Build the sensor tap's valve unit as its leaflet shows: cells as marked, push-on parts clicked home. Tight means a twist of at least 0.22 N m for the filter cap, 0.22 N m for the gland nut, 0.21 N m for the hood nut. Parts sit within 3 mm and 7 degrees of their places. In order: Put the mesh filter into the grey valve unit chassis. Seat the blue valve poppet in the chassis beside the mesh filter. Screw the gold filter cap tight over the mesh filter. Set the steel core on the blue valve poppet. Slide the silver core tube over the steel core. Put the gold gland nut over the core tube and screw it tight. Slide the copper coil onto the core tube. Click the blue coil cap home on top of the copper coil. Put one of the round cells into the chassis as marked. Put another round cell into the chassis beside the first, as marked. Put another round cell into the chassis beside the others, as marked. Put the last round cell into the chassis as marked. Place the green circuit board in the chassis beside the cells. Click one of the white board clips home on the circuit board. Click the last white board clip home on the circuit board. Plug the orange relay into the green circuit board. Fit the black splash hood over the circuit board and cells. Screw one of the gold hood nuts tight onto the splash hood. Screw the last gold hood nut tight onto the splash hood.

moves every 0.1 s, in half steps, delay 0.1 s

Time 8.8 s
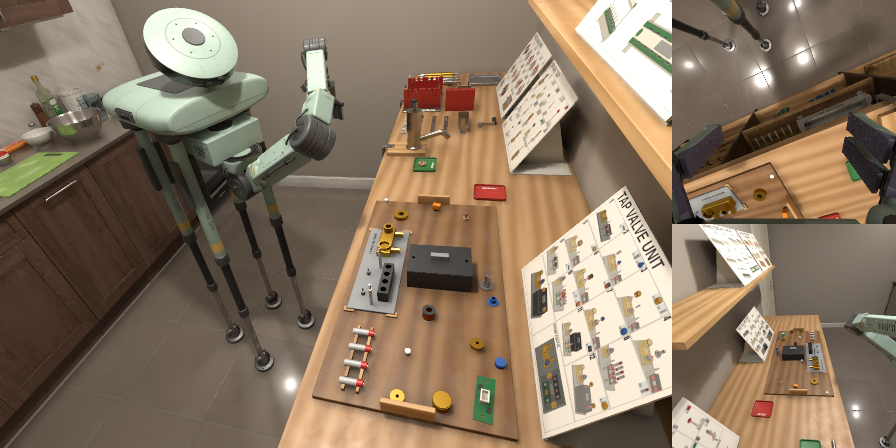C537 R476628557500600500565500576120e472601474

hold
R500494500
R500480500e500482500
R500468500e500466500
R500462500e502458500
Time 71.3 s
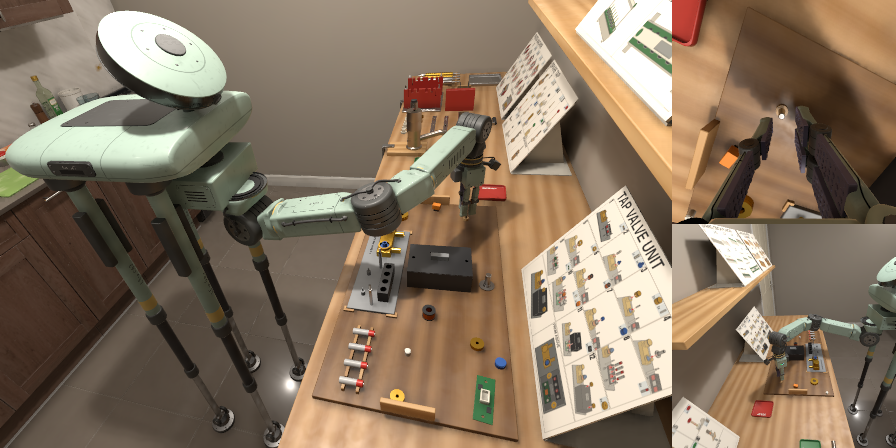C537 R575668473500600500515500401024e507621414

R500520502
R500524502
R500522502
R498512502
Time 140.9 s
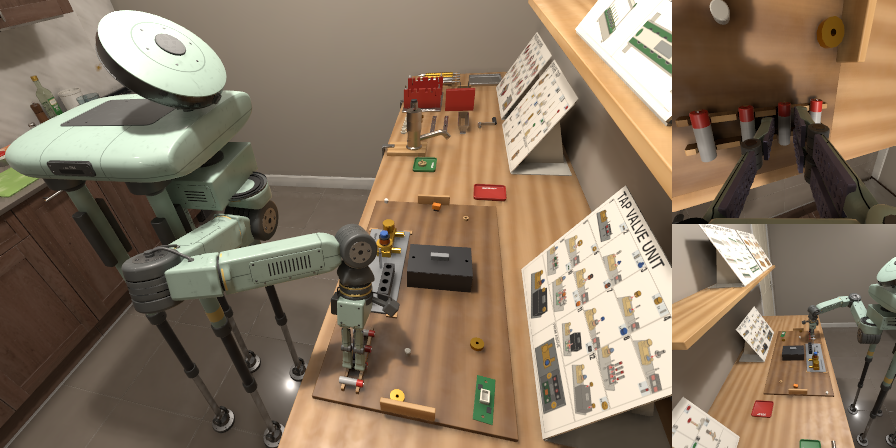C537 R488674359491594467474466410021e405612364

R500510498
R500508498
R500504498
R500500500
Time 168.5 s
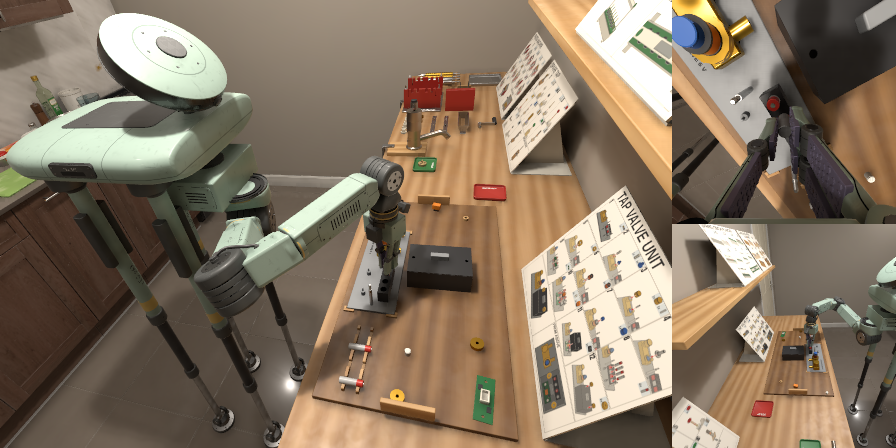C537 R511662414500600500571500429012e438615362

R500512500
R500510500
R500512500
R500512500
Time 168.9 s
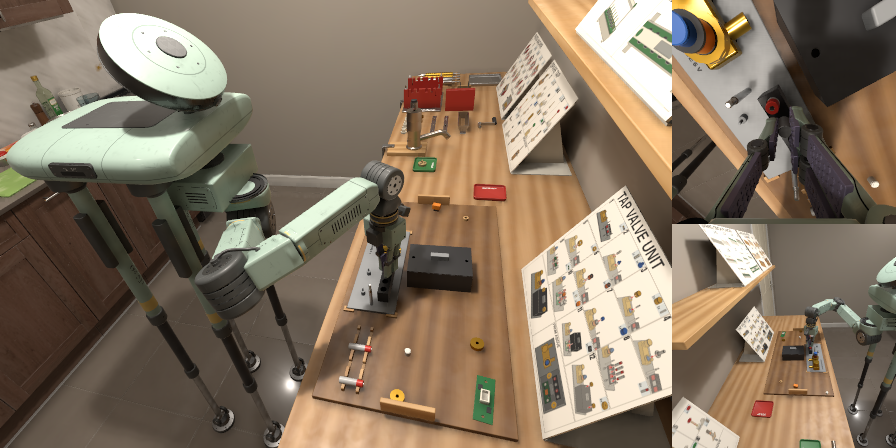C537 R511665414500600500571500429012e438616362

R500510500
hold
R500502500
hold
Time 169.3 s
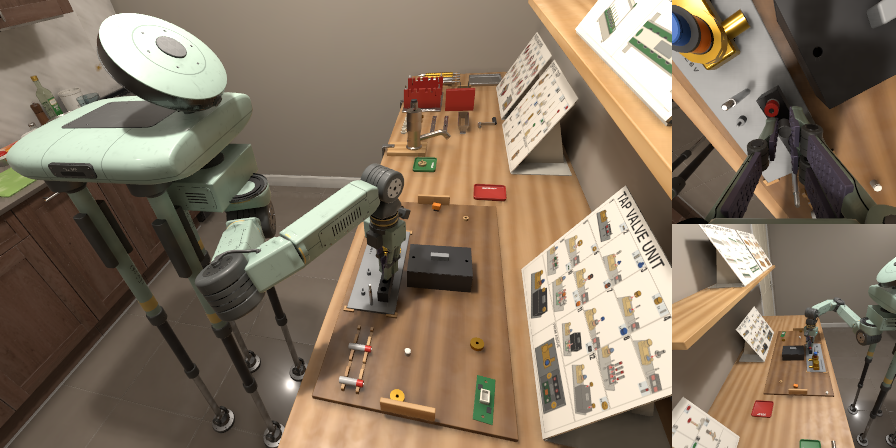C537 R511666414500600500571500429012e438617362

hold
R500502500500500500508
hold
hold
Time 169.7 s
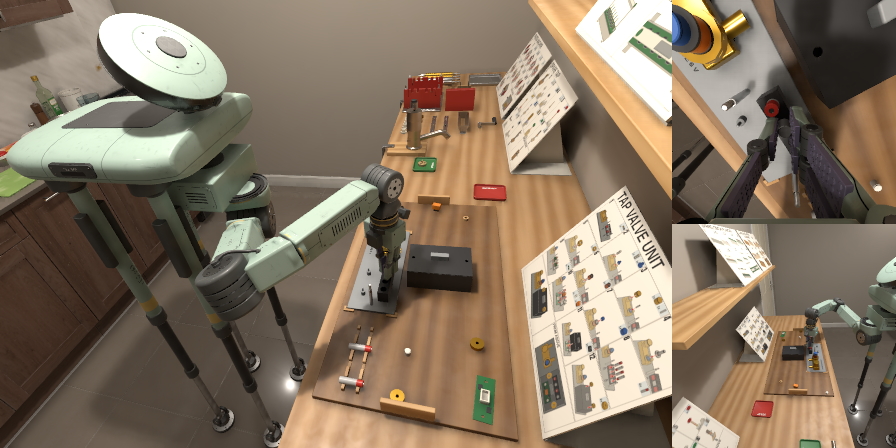C537 R511666414500600500571500429016e438617362

hold
R500488500
R500468500
R496446493498502500500
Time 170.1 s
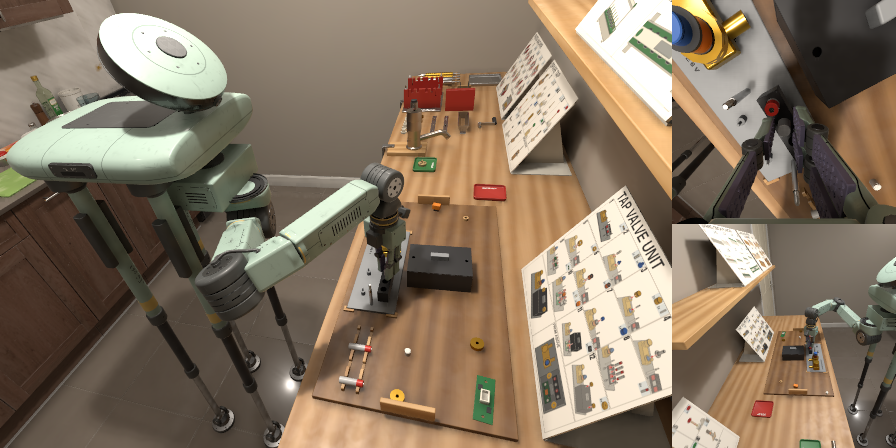C537 R511663414500600500571500429020e438616362

R491436479498510498500
R481442451495524495500
R469458415490540492500
R460480390486552491500
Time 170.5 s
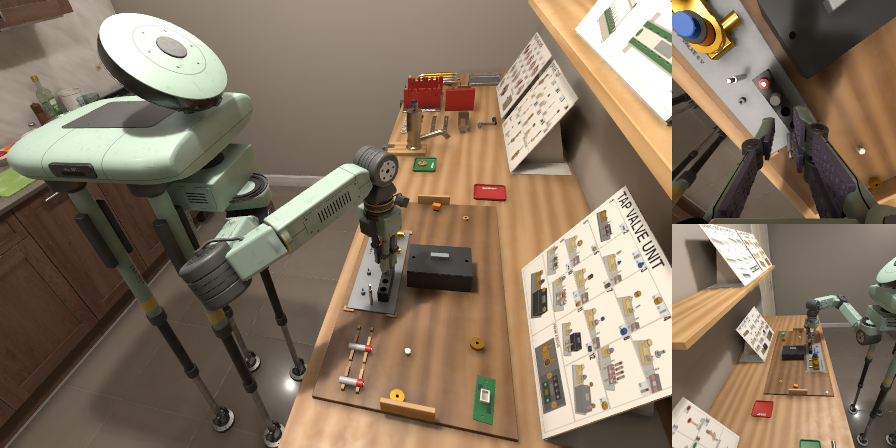C537 R507651404503600496558495419020e428610363

R454498381484558491500
R454512381482558494500
R453522379481558496500
R453528377479558498500
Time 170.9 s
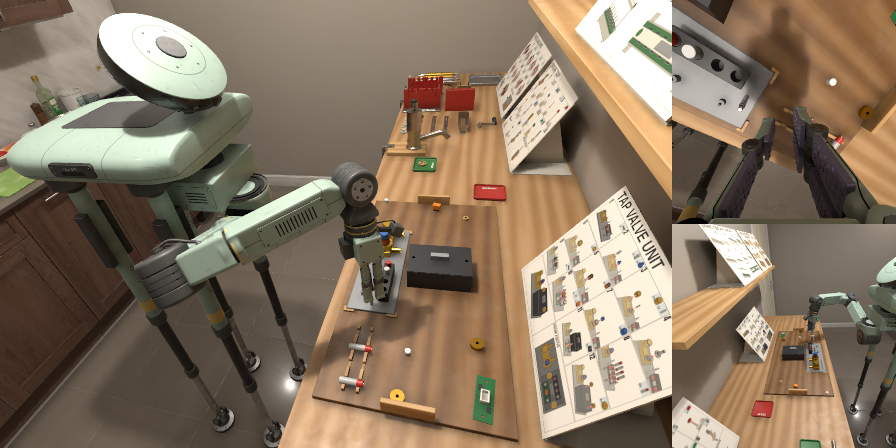C537 R497653379504598482519482404020e410609365

R453532379479558498500
R458542392480554500500
R463560408484546501500
R473566434488532503500
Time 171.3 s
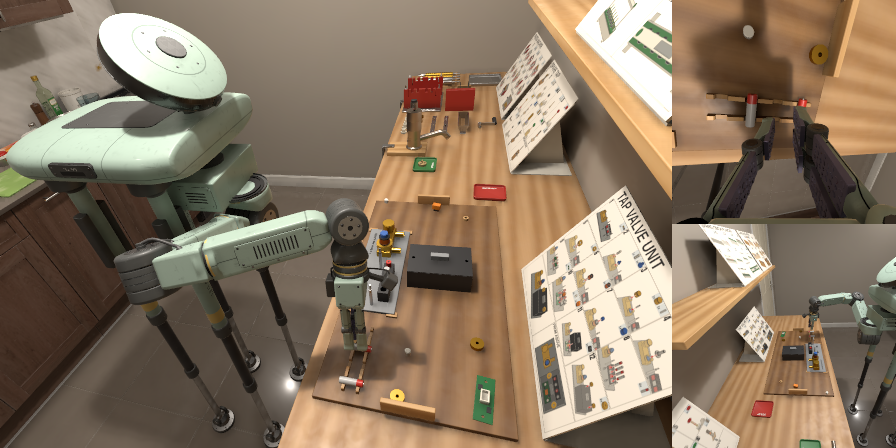C537 R488662356494595470482469407020e402609367

R486556462492518502500
R495536485494508501500
R499516496
hold
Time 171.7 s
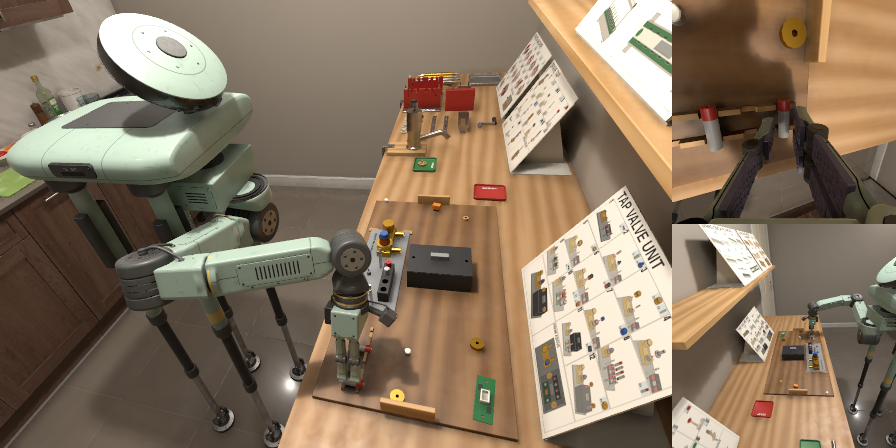C537 R486670351490594467474466410020e402611366

hold
hold
R500502500
R500506498
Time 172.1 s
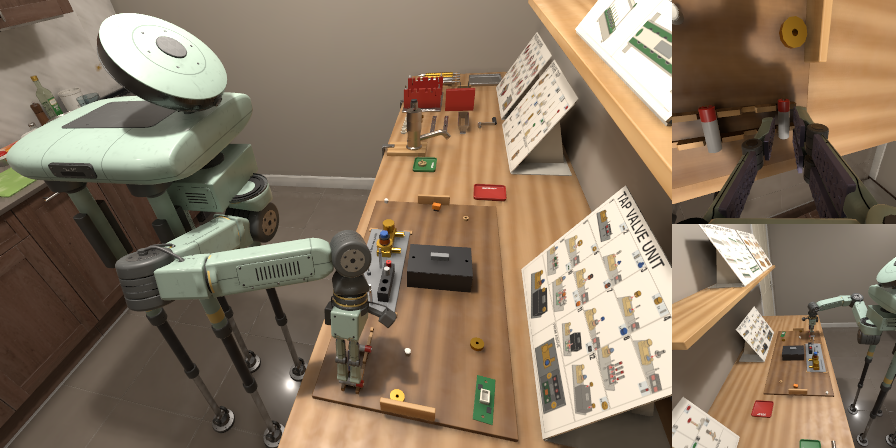C537 R486670351491594467474466410020e402611366

R499510496
R499510496
R500510498
R500510498
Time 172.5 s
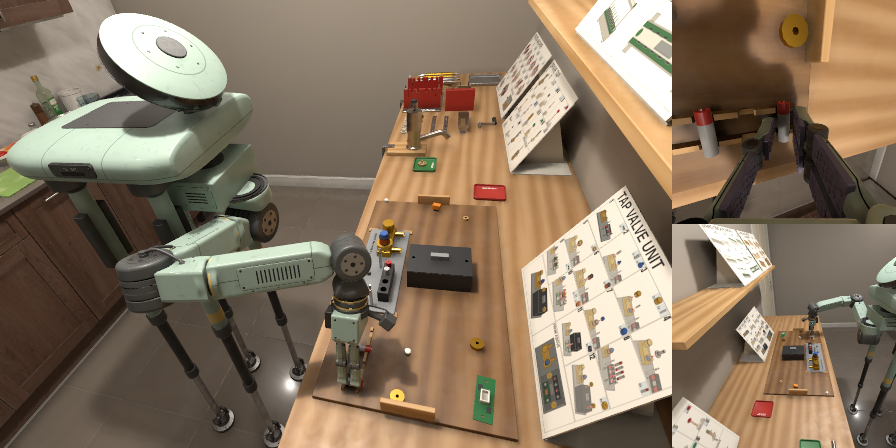C537 R486672350491594467474466410020e401612366

R499510496
R499508496
R499508496
R499510496
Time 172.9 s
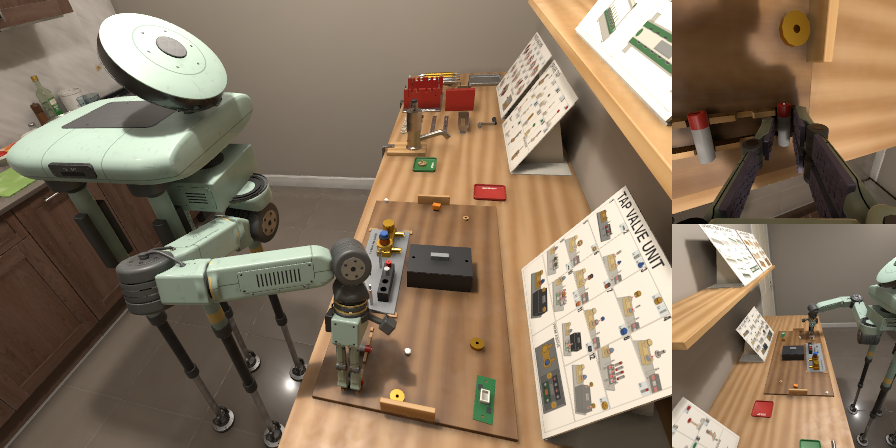C537 R486674349491594467474466410020e401613365

hold
hold
R500500500
hold
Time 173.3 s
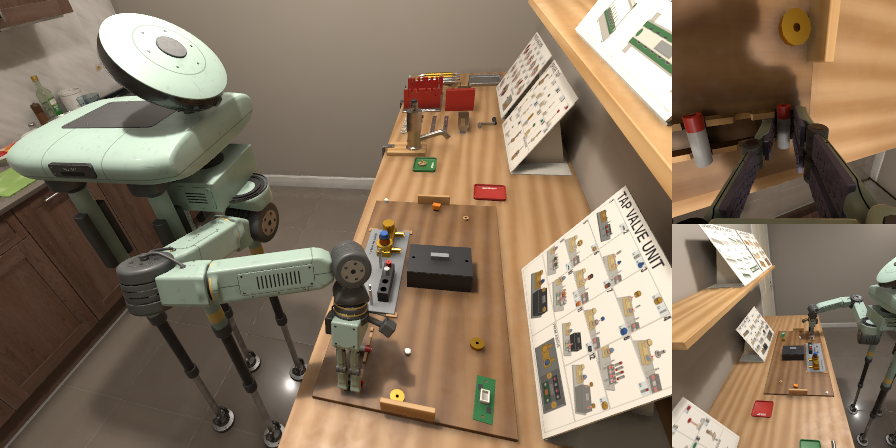C537 R486675349491594467474465410020e401614365

hold
hold
hold
hold
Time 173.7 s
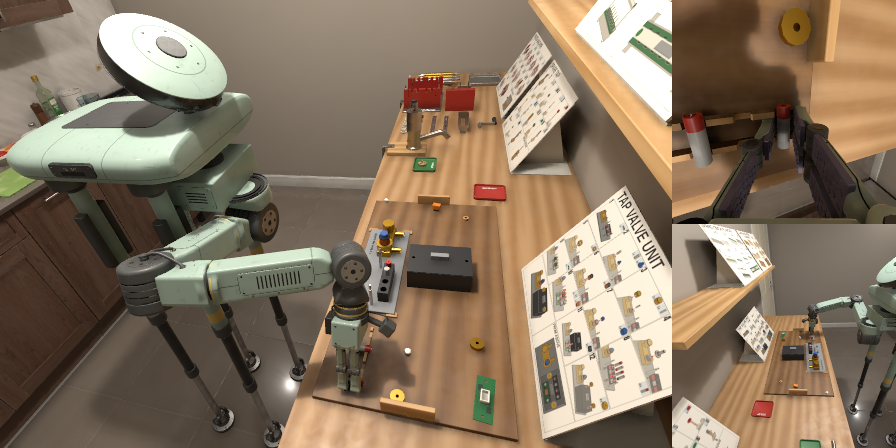C537 R486675349491594467474466410020e401614365

R500500500500500500489
hold
hold
hold
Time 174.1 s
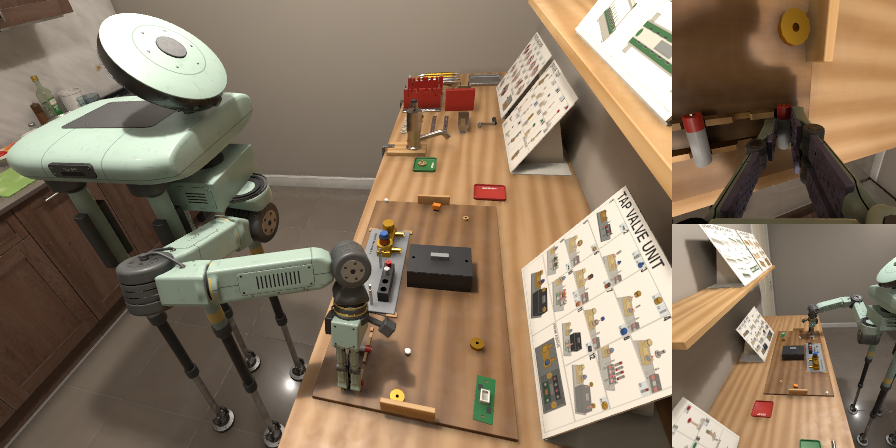C537 R486675349491594467474465410013e401614365

hold
R500502502502500500495
R500492502
R500470502500498500500
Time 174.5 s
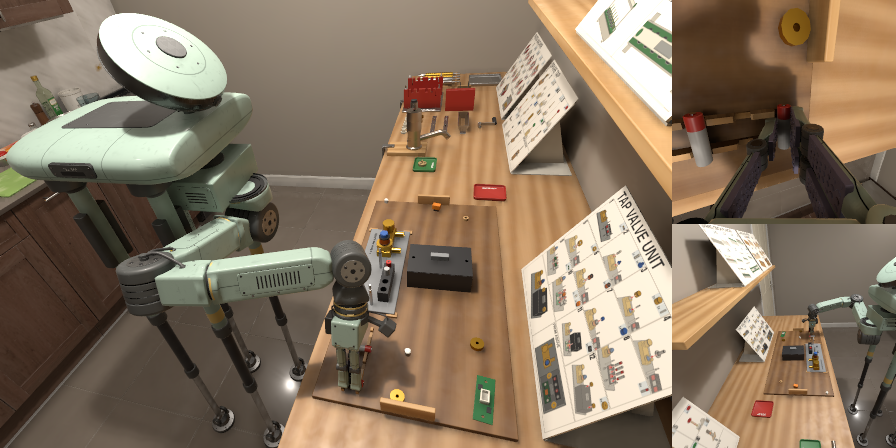C537 R486674349491594468474466410013e401614365

R504450509499482494500
R512448534501446485500
R517456551501422477500
R517470550502426479500
